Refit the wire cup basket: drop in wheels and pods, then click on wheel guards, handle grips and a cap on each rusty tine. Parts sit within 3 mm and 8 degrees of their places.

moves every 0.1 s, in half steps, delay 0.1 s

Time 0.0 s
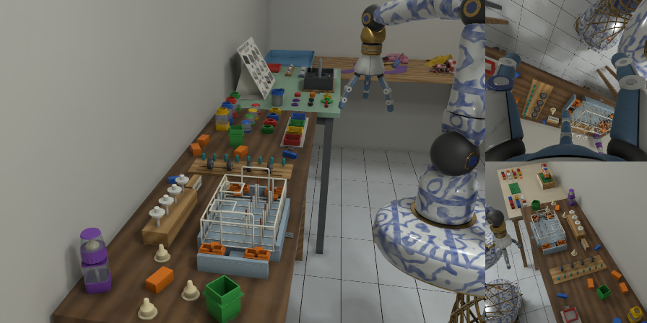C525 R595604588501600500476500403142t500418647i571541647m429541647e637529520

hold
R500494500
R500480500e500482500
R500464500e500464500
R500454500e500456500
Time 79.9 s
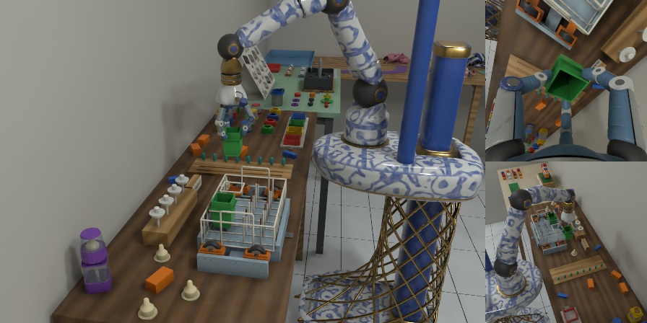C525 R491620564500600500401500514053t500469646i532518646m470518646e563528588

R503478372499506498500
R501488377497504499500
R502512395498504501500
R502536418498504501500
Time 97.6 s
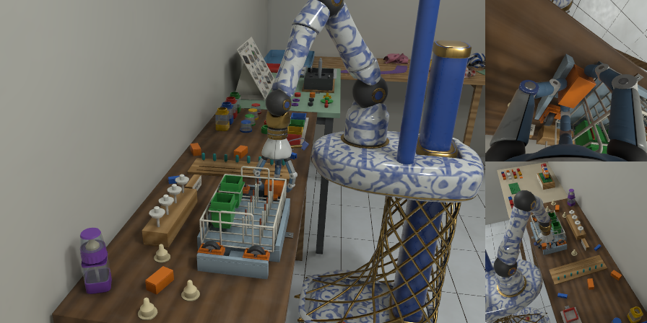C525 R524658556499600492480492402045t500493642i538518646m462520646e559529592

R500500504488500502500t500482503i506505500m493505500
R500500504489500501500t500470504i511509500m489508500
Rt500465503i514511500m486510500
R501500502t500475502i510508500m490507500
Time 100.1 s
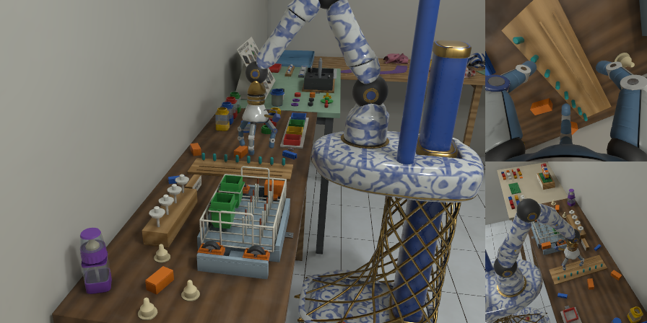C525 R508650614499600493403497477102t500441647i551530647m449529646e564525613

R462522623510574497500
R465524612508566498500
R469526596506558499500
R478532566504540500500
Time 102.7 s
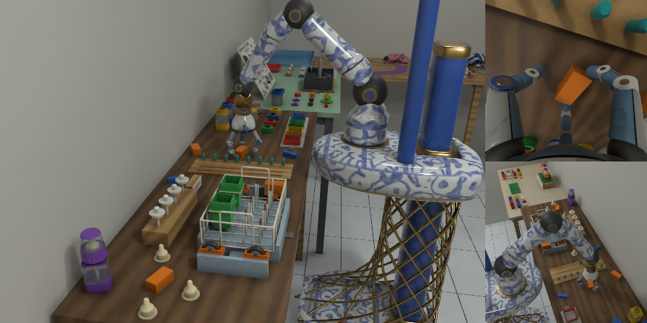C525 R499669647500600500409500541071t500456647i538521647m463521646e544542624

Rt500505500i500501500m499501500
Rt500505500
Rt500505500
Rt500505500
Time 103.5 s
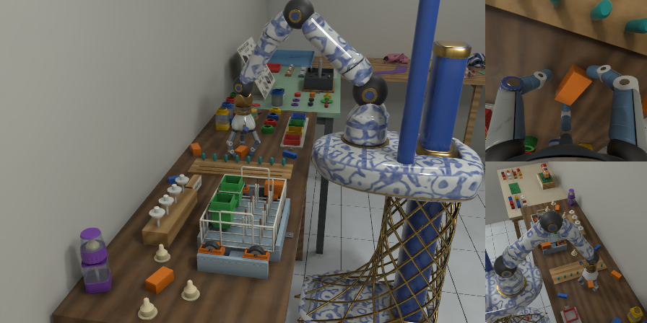C525 R499669647500600500409500541063t500469647i538522647m462521647e544542624

Rt500505500
Rt500505500
Rt500505500
Rt500505500
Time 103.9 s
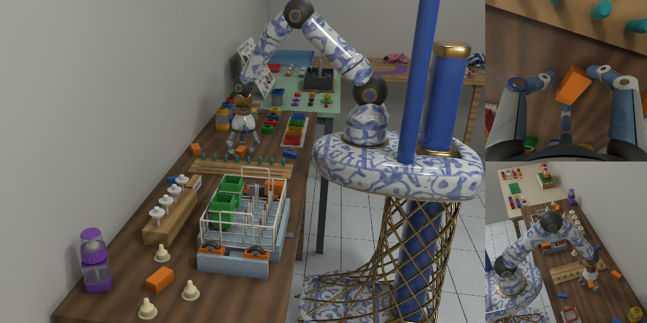C525 R499669647500600500409500541059t500475647i538522647m462521647e544542624

Rt500505500
Rt500505500
Rt500505500
Rt500505500
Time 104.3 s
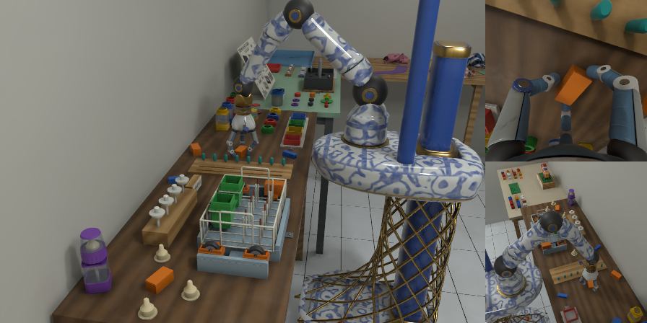C525 R499669647500600500409500541055t500481647i538522647m462521647e544542624

Rt500505500
Rt500505500
Rt500505500
Rt500505500
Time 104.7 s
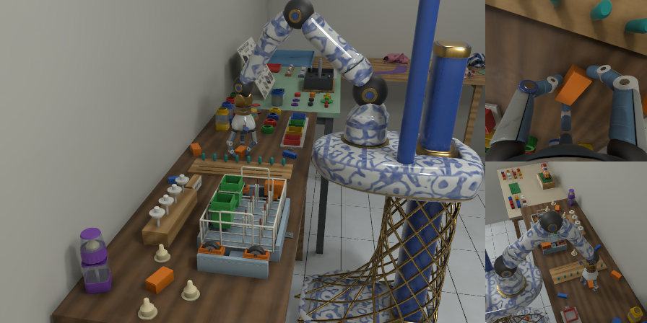C525 R499669647500600500409500541051t500488647i538522647m462522647e544542624

Rt500505500
Rt500508495i487492497m513493497
Rt500516489i474485492m526485492
Rt500522484i465480485m535480485
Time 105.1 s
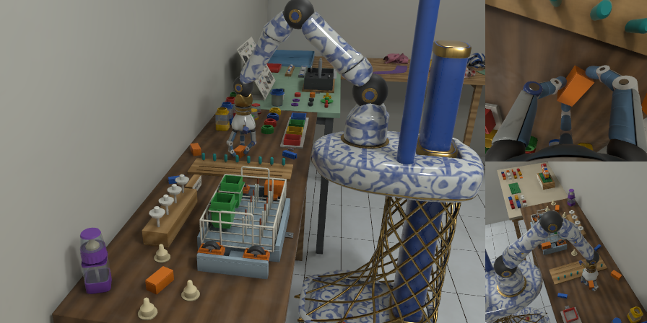C525 R499669647500600500409500541043t500493645i536520646m464520646e544542624

Rt500520486
hold
hold
R501478497t500518488i466482485
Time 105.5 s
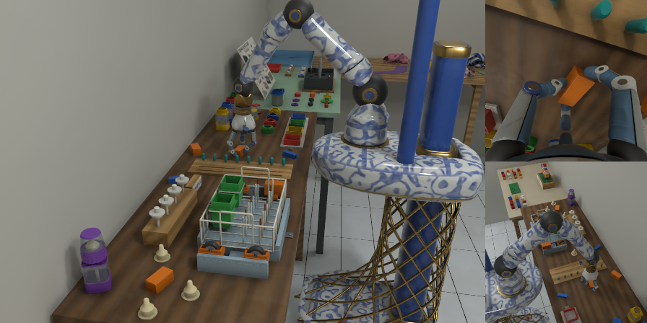C525 R499669647500600500409500541041t500495644i535520646m465519646e544542624

R501454493500496500500
R502438471500482500500
R499432445498468501500
R497444414498448501500
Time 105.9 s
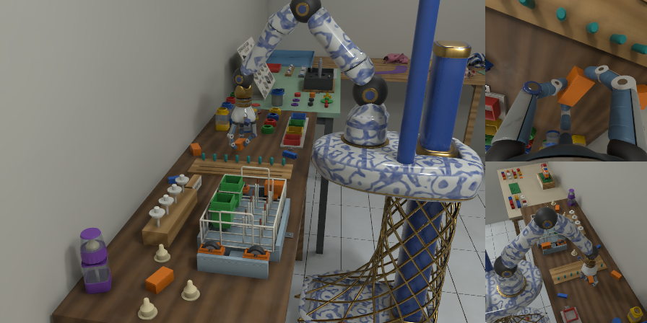C525 R499656640499600500404499530041t500494644i535520646m465519646e551534620

R499460390497434499500
R499474376497426499500
R498480375498424501500t500517489i466483485m534483485
R499482376498424501500
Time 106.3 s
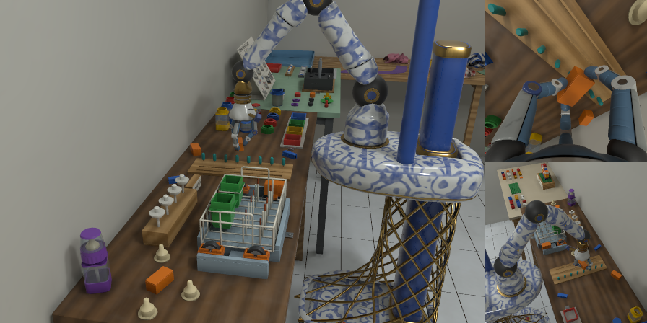C525 R498650618500600499401499484041t500494644i535520646m465519646e556530614

R499482376497424502500e507494464
R499484376497424502500
R499484374497426502500
R499484376498426504500
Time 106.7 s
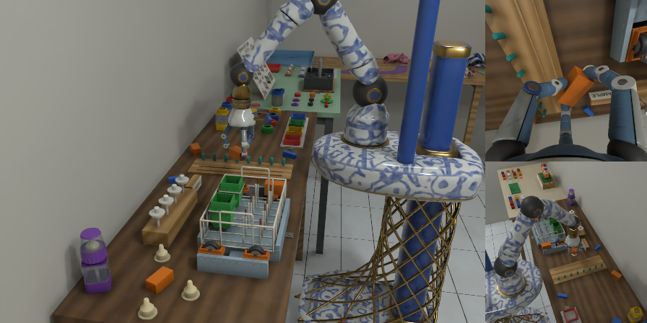C525 R498646591499600497427498432042t500494644i535520646m465519646e557529606

R499486381498428504500
R500498392497434502500
R499514409497444502500
R499528445497466502500
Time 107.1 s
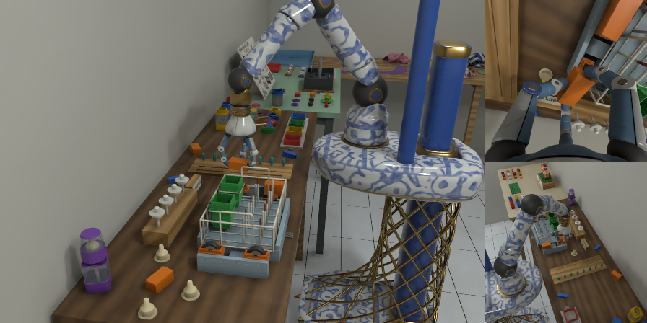C525 R497646564500600495475496403041t500494644i535520646m465519646e553532598

R501534477498486501500t500516490m535484485
R501522495
hold
R501500502
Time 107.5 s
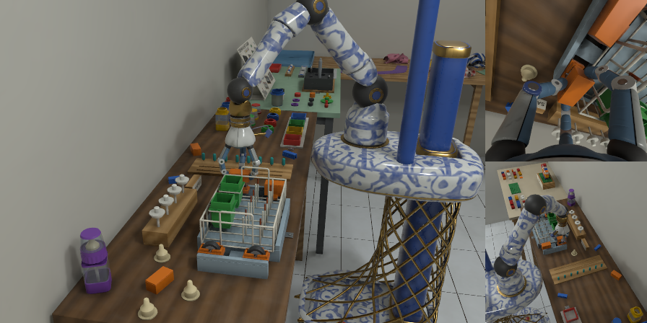C525 R497651561500600495481495402042t500494644i535520646m465519646e550535597

hold
hold
R499512503495500503500
R499524505489502504500t500515491i465484484m535483484
R499526505
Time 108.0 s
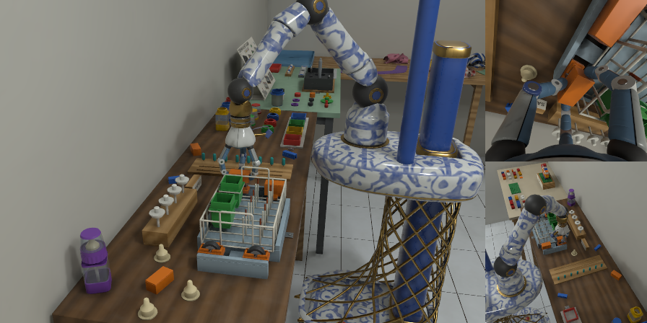C525 R497652561499600493481493402042t500494644i536520646m465519646e550535597

R499524503
R500524500
R500524500
R501524502
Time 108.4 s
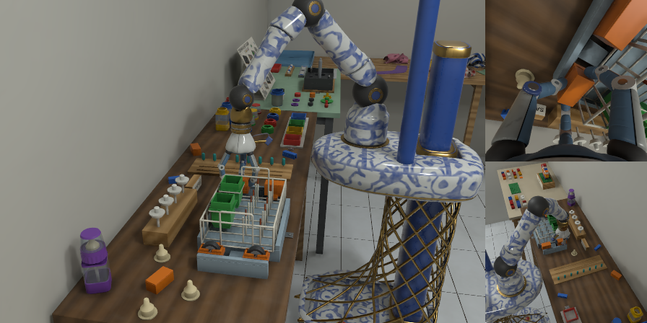C525 R497657561498599490480489403042t500494644i535520646m465519646e547537599

R501528502500500500500
R501528502t500519487i467481486m533482486
Rt500516489
Ri467483487
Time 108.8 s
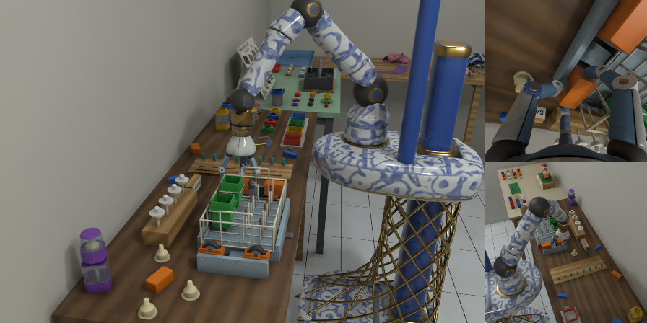C525 R497659562497599488481488403039t500497642i535519645m465518645e546538599

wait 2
R499510498
R499502498
R499498498
R499494498
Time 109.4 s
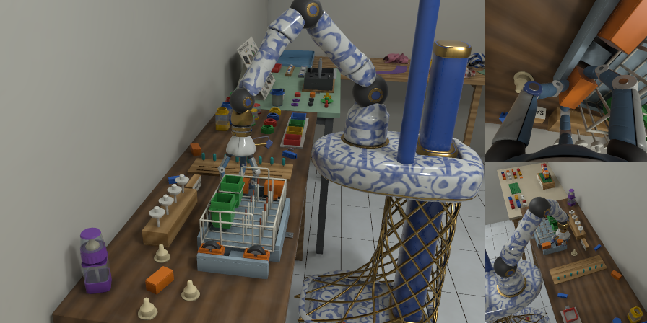C525 R497659562497599489480488403039t500497642i536518645m465518645e546538599

hold
hold
hold
hold
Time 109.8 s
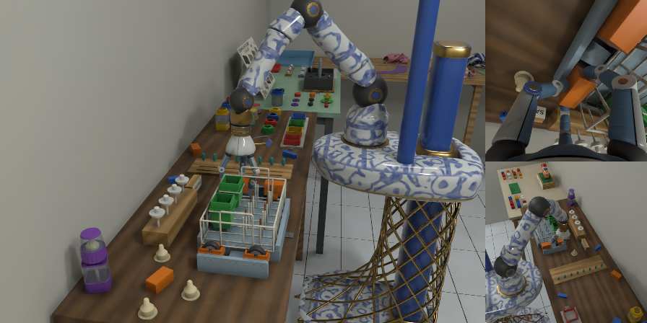C525 R497658561497599490480489403041t500496643i536518646m464518646e546538599

hold
Rt500509494i482491495m517491495
R502498499t500501500i499500500m501500500
Rt500499500i501500500m499500500
R500500500t500499500i501501500m499501500
R501500502496500500500t500498499i501501500m499501500
R500500504489500501500t500498500i502501500m499501500
R501500506488500502500t500483502i507505500m494506500
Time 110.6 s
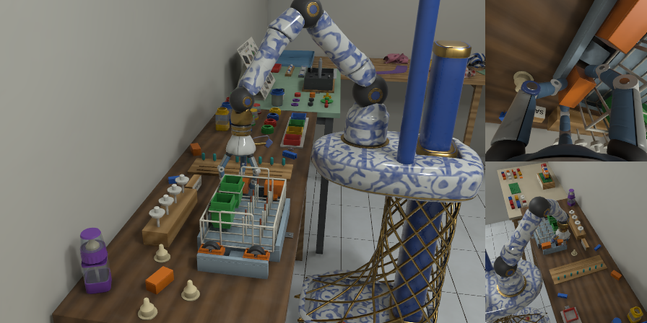C525 R497658561497599487481487403045t500494643i538519646m462519646e546538599

R502500503489500501500t500472503i511508500m489509500
R501500502494500501500t500465503i514511501m486510501
Rt500473502i512509501m488508501
Rt500484500i506505500m494504500
